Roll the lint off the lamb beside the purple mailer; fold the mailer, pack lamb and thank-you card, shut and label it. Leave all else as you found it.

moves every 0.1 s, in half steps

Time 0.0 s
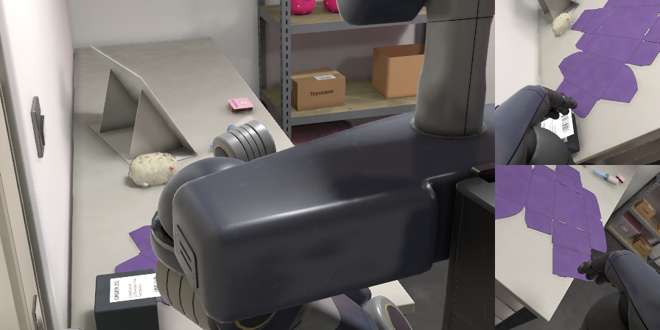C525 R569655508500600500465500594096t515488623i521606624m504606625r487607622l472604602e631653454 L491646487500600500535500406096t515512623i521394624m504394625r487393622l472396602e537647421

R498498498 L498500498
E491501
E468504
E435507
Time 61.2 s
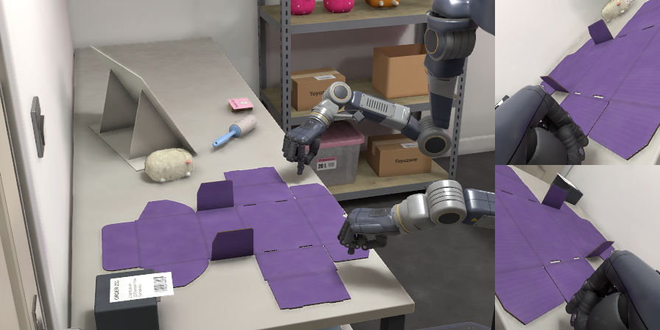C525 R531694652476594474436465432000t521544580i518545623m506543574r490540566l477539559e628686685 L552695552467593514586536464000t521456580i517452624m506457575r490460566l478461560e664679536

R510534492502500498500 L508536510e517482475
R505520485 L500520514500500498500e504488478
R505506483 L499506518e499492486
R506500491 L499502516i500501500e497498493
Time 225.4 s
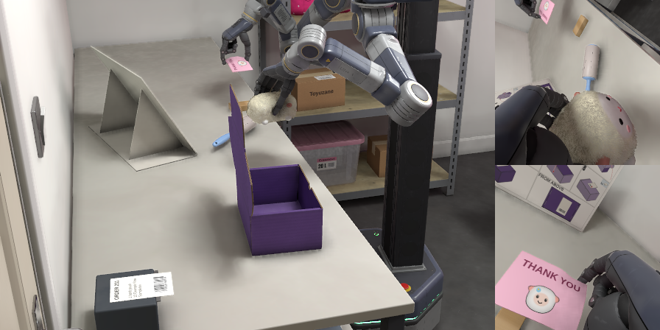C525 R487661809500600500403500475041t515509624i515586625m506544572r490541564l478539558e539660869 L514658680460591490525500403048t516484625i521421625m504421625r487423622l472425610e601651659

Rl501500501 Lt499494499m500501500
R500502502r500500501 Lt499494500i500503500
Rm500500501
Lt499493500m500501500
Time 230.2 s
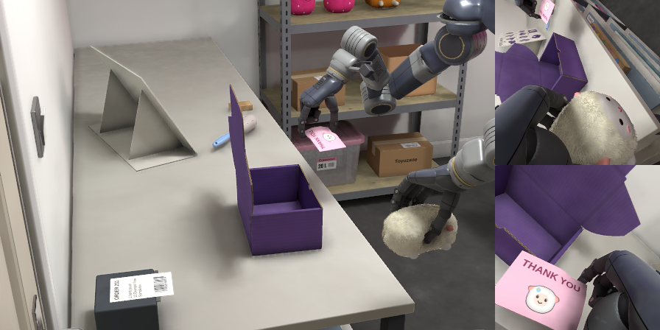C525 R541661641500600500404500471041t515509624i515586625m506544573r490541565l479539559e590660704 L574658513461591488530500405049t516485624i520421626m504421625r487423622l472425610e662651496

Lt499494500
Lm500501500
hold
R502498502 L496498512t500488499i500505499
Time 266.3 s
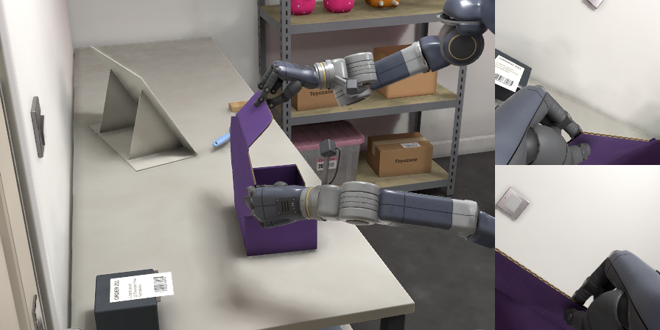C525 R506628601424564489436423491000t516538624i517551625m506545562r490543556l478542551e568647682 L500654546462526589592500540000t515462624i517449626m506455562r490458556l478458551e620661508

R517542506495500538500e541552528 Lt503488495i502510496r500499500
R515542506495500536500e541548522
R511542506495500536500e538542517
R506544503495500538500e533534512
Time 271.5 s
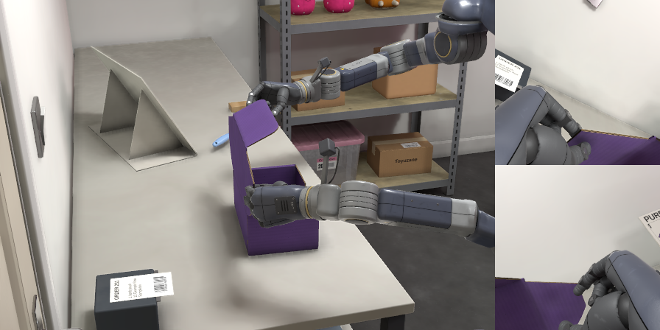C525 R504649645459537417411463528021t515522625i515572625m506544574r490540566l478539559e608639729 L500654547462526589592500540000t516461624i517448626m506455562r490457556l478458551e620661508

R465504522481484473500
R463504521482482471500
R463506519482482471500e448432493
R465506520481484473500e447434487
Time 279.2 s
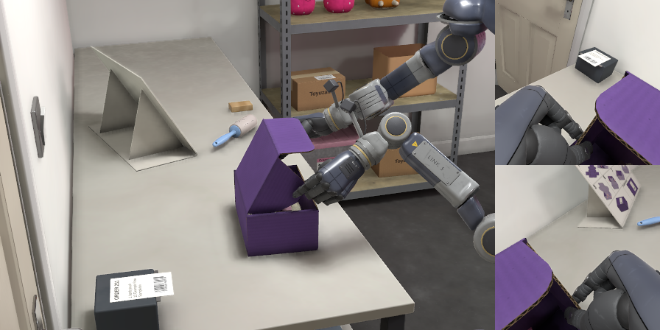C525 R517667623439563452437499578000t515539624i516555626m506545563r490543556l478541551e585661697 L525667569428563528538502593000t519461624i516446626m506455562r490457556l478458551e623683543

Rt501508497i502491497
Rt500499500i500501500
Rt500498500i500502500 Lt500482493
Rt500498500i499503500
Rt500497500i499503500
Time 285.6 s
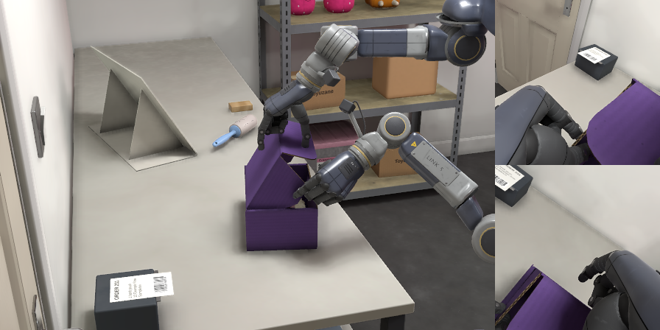C525 R517646586500600500400500493055t515499624i515594625m506543574r490540566l478539560e557612664 L525668570429564529539500592000t516463624i516447626m506455562r490457556l478458551e623683543

Lt500503500i501499500
Lt500504500i500497500
Lt499505500i499492500m500500501r500500501l500500501
Rt500500501 Lt499514500i497477500m500501505r500503503l500502504
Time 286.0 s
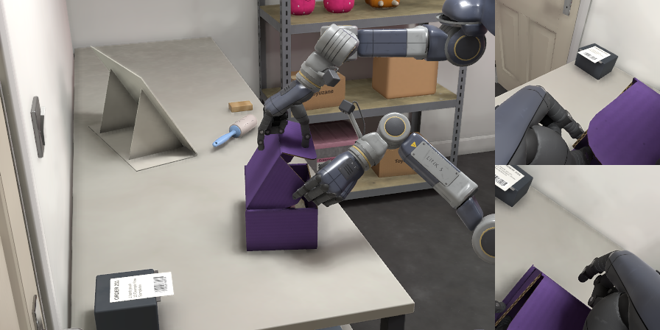C525 R517646586500600500400500493055t515499624i515594625m506543574r490540566l478539560e557612664 L525668570429564530539500592002t516467624i517446626m506455562r490457556l478458551e623683543

Lt499520500i498469496m500501506r500502506l500501503
Lt500525500i499471498m500501508r500501504l501502505
Lt500526500i500476500r500500503l501500503
Lt500520500i500484502m500500505r500500502l500500503
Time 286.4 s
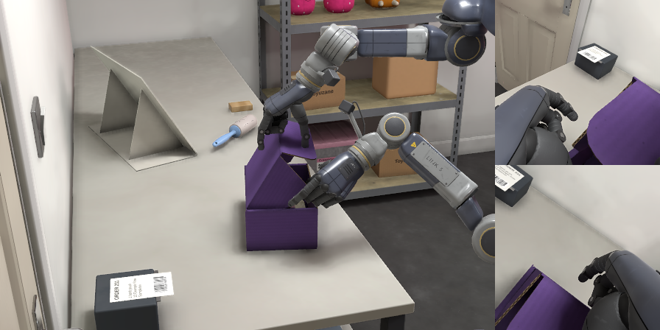C525 R517645586500600500400500493054t515499625i515594625m506543574r490540566l478539560e557612664 L525668570429564530539500592050t515497625i515409625m506456571r490459562l479460556e623683543

Lt500510500i500491501m500500503r500500502l500500502
Lr500500502
Lm500500501r500500502l500500501
Lr500500502l500500501
Lr500500502
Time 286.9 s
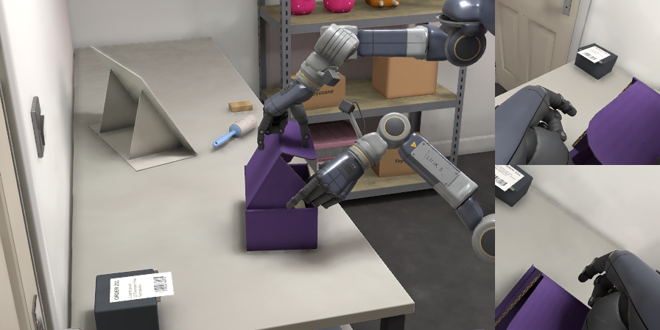C525 R517646586500600500400500493054t515499625i515594625m506543574r490540566l478539560e557612664 L525668570429564530539500592058t515503625i515404626m506456574r490459565l478460559e623683543

hold
Rt500499499
Ll501501501
hold
L508494499
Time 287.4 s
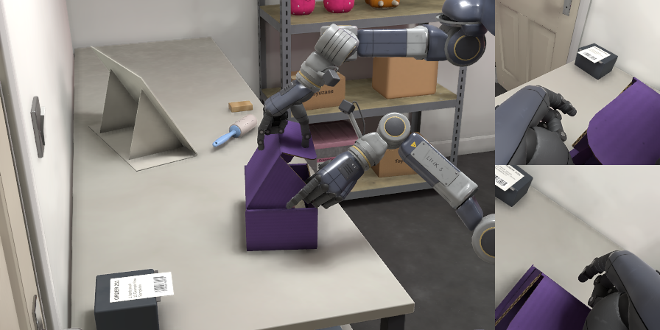C525 R517646586500600500400500493055t515499624i515594625m506543574r490540566l478539560e557612664 L525668570429564530539500592058t515503625i515404626m506456574r490459566l479461560e623683543

L523480491
L535468482500502500500
R504498501 L533468478500508500500
L524476475502514502500
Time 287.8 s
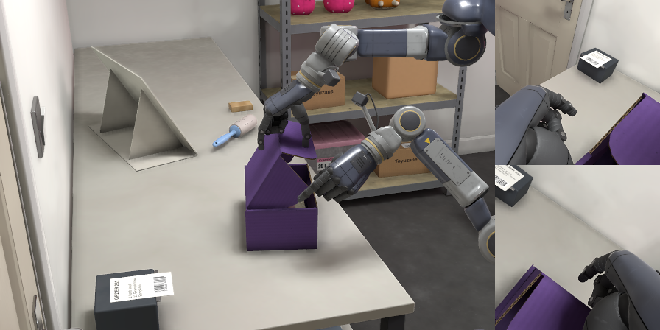C525 R517646586500600500400500493055t515499624i515594625m506543574r490540566l478539560e557612664 L531663566430564532541500591058t515503625i515404626m506456574r490459566l479461560e626684543

L510486469504524503500
Rt500500501 L501494466504530503500
L495498463503534504500
L493498463503536504500
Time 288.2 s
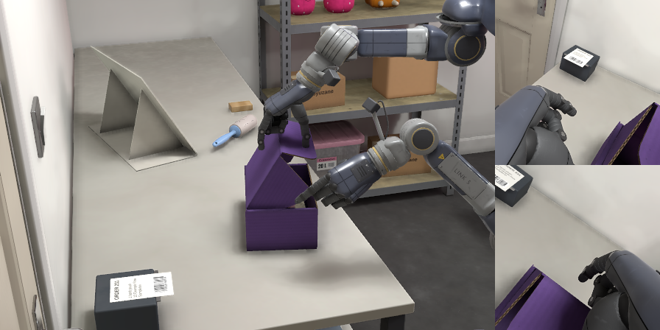C525 R517645586500600500400500493055t515499625i515594625m506543574r490540566l478539560e557612664 L531661560437562548560499580058t515503625i515404626m506456574r490459566l479461560e634685543

Rt501501500 L493498465503536504500e513492476
L490498466503536504500
L488500468503536504500
R502500502 L485504474503536504500
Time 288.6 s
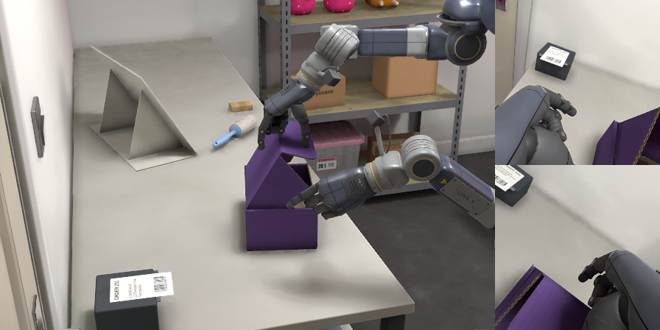C525 R517645586500600500400500493054t515499624i515594625m506543574r490540566l478539560e557611664 L529661551453558566581499558058t515503625i515404626m506456574r490459566l479461560e635683536

L478508483504536503500
L471512488506536503500
L467514494506536501500
L464514495504536501500
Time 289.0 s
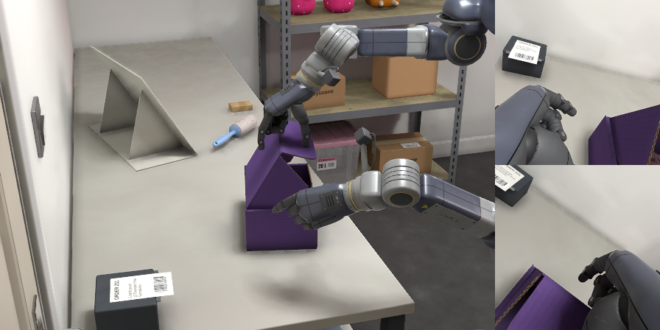C525 R517645586500600500400500493055t515499624i515594625m506543574r490540566l478539560e557611664 L523664549473555579594498533058t515503625i515404626m506456574r490459566l479461560e629678527

L464514495504534501500
L466516495504534503500
L466516495504536503500
L464516495504536501500
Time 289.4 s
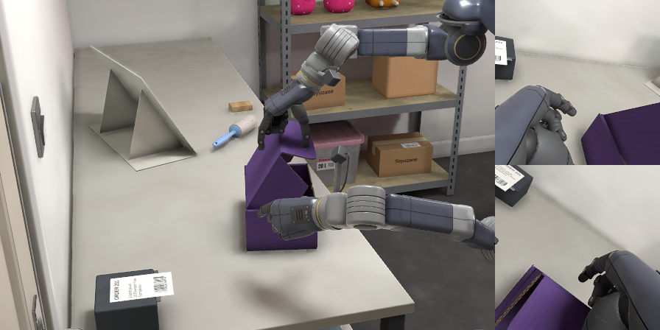C525 R517645586500600500400500492054t515499624i515594625m506543574r490540566l478539560e557611664 L515668548495552585600499506058t515503625i515404626m506456574r490459566l479461560e618670519

L464516497504534501500
L464516499504534501500
L465520505504532501500
R504502503 L468524516504526501500
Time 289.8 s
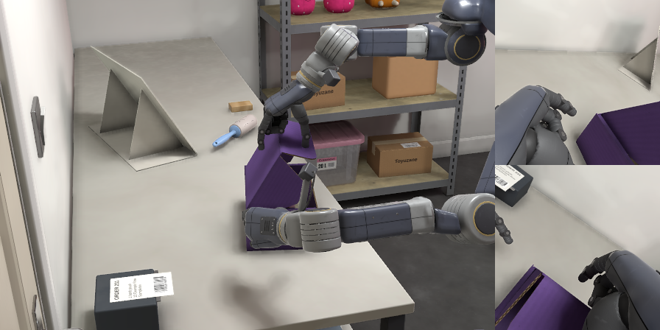C525 R517646586500600500400500492055t515499624i515594625m506543574r490540566l478539560e557611664 L508672548517549585598499481058t515503625i515404626m506456574r490459566l479461560e601657518

R510510503 L471534536502516500500
R516518504 L476540555500508500500
R518520502 L486540563502504500500
R516518502 L496532560504500499500
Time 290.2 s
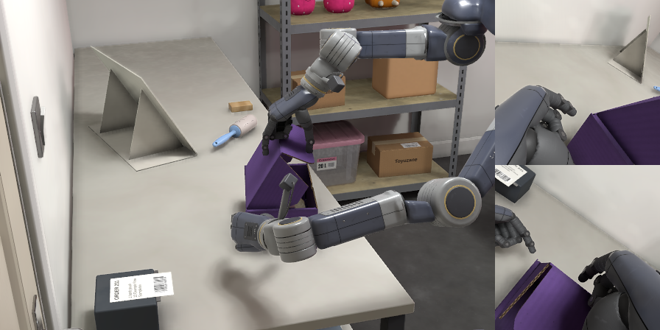C525 R520649586500600500400500493054t515500625i515594625m506543574r490540566l478539560e557613665 L503680560523547585597500474058t515503625i515404626m506456574r490459566l479461560e591652525

R516520502 L509520552508500497500
R514524502t500499499 L517510539510500497500e515524506
R508534503 L513504522e512514500
R500544502 L507500505
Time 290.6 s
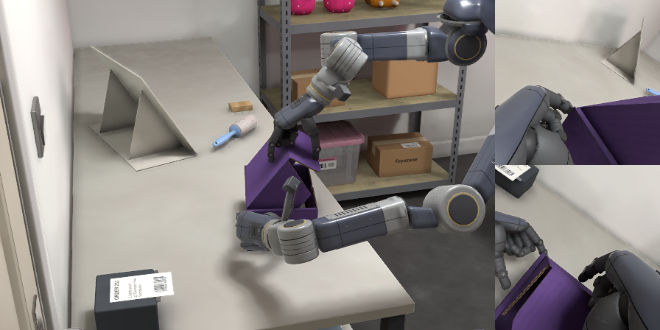C525 R522654586499600500400499492056t516498624i515594625m507543572r490540566l478539560e557616666 L505682567524542587597500474058t515503625i515404626m506456574r490459566l479461560e594657528

R492546501t499501500m499501503
R486544502t499501501 L504500501
R482538502t499502501m499501503e502516502
R484532502499500506500e502514502 L506498503
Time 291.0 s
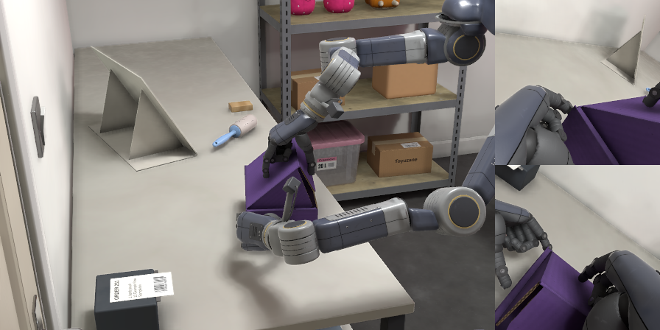C525 R519663586499600500400499493059t515495624i515594625m506544575r490540566l478539560e557621666 L506682566524542588597500474058t515503625i515403626m506456574r490459566l479461560e595658527

R494530503498502516500t499505501m500500501e501512504 L506498503
R504526503499502524500t499506501m501500499e503516510
R510524503498500528500t500507501e503518508
R510524503498500528500t500507501e503518508
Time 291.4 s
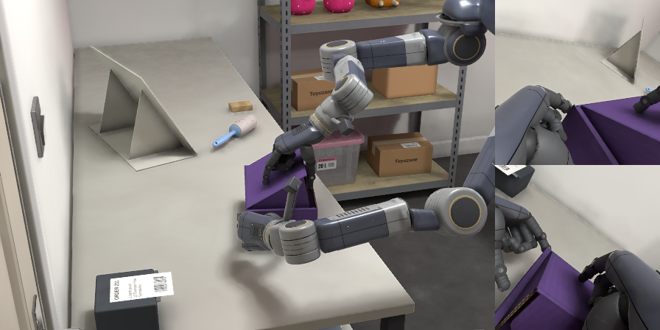C525 R519669586483598499402483493058t515497624i515594625m506544575r490540566l478539560e558624667 L506682566523542588597500474059t515503625i515402625m506456574r490459566l479461560e595658527

R506514503498500518500t500507501
Rt500507501m500499500
Rt500507501
Rt500507501 Li500502500
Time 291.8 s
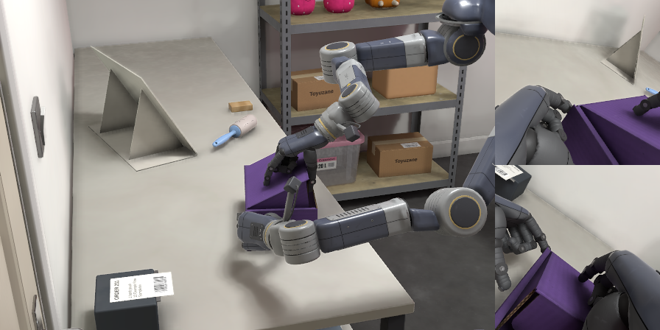C525 R519670586478598498403478493056t515498624i515594625m506544575r490540566l478539560e558625668 L506682566523542588597500474059t515503625i515402625m506456574r490459566l479461560e595658527

Rt500507501
hold
hold
hold
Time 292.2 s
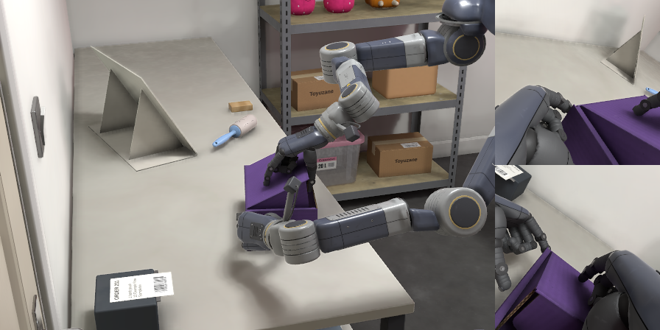C525 R519670586478598498403478493054t515499625i515594625m506543574r490540566l478539560e558625668 L506682567524542587597500474059t515503625i515403625m506456574r490459566l479461560e595658527

R506502503500500500500t500499501i500506500m499500500 Li500502500
R510504501501500496500t500492500i500511499
R512504502501500492500t500490498 Li500503501
R512504502501500490500t500492498m500499499
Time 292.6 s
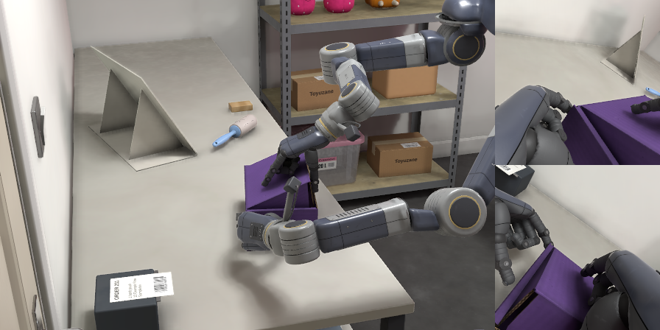C525 R521671586482598499402482493069t515491624i515605624m505544574r490540566l478539560e558625668 L506682567524542587597500474058t515503625i515404625m506456574r490459566l479461560e595658527

R512504502500500488500t500495498
R514506502500498486500t500497500 Li500499500
R514508502500500484500
R516504504502500484500 L501496496
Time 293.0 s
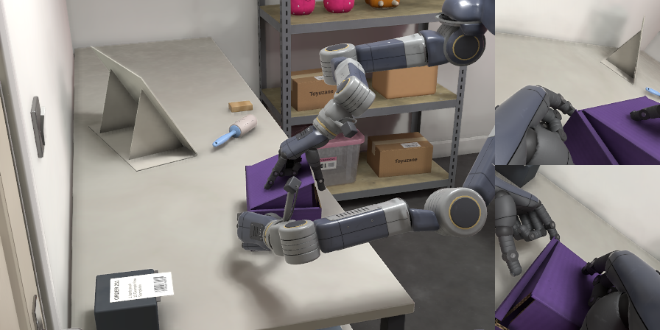C525 R524671586493600499400493493074t515487623i515609622m506543574r490540566l478539560e558626667 L506682566524542587597500474058t515503625i515404626m506456574r490459566l479461560e595658527

R535486513501500494500m501500501e499488510 L492486469494500501500
R553468525499500504500t500501500 L484472439490500503500
R561472540499500510500i500497501 L496454427496500501500
R560492550498500512500 L515444431504498501500
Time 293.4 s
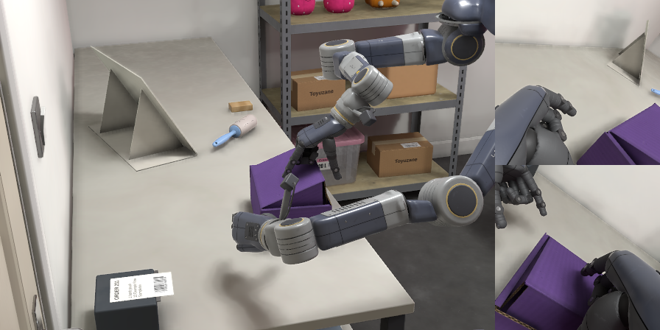C525 R535667593489599499401489493072t515487623i515605624m507543574r490540566l478539560e558624672 L504675553523545586597500474058t515503625i515404626m506456574r490459566l479461560e591650524

R546516536499500510500 L526450445504490499500
R528530516i500501500e505514511 L530460460500484498500
R515536506e504514503 L534472474498476498500
R508536503i499496501e502512500 L534480488494470499500
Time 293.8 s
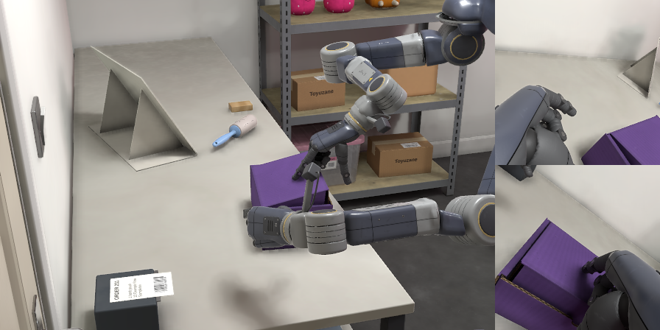C525 R540673596485599498401485493073t515488623i516609622m507543574r490540566l478539560e559627676 L510667545510545589599498489058t515503625i515404626m506456574r490459566l479461560e602657517

R505534505i499495502e504516499 L535480497494466499500
R503528504i499495502e504514499 L535478497494466499500
R503518504i499494502 L537478497492468499500
R501500504 L537480497492468499500e556534503
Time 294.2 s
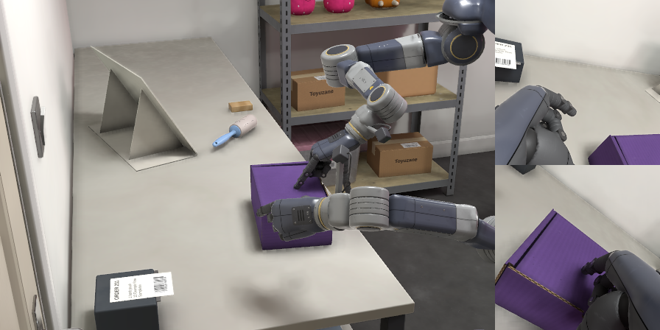C525 R540678596486599499401486493073t515488623i516607623m507543574r490540566l478539560e560630676 L517663543488550585599498516058t515503625i515404626m506456574r490459566l479461560e618668517

R501464508i499494502 L535480495494468499500
R500432514500500500500 L535480497494468499500
R497428534499500504500i500501500e500462530 L535478497494468499500
R497442556499500506500i500503499 L535478497492468499500
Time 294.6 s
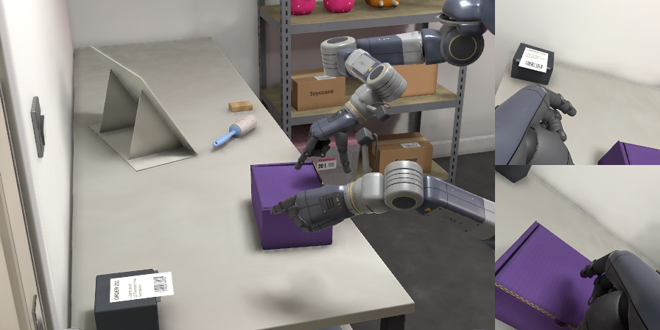C525 R540665601484599499402484493071t515488623i515603624m507543574r490540566l478539560e560625680 L523659541467554577592499540058t515503625i515404626m506456574r490459566l479461560e628675521

R494454574499500506500 L533480498492468499500
R493462586501500508500 L531482498494470499500
R492466588501500508500e538484592 L520488499496480499500
R494468588499500508500e549480589
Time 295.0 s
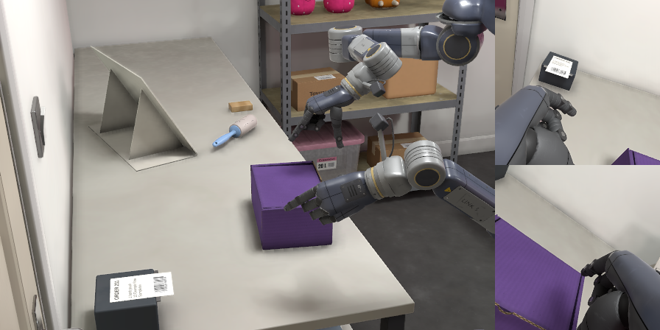C525 R538657620478598498403478493071t515488623i515605624m507543574r490540566l478539560e566621698 L528656540453557567582500557058t515503625i515404626m506456574r490459566l479461560e633679526

R494468588499502508500e558486593
R495470582499500508500e564492581
R497480550 Le501496494
R500492516
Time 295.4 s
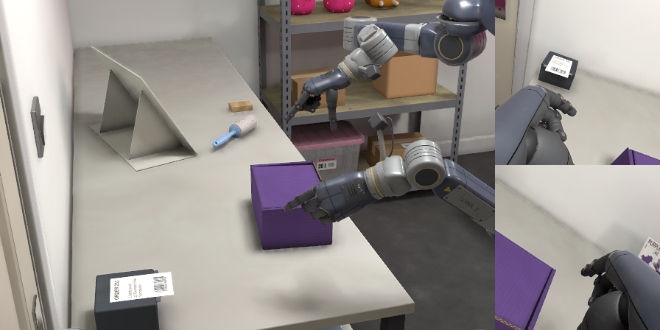C525 R536652634474597498404474493071t515488623i515605624m507543574r490540566l478539560e578618715 L528657540454557568583500556058t515503625i515404626m506456574r490459566l479461560e633679525

hold
hold
hold
hold
hold
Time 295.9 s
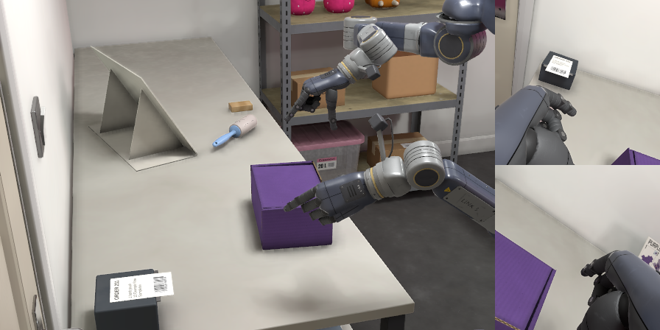C525 R536652634474597498404474493071t515488623i515605624m507543574r490540566l478539560e578618715 L528657540454558568583500556058t515503625i515404626m506456574r490459566l479461560e634679525

R502498502 L502498498
L502498498
hold
hold
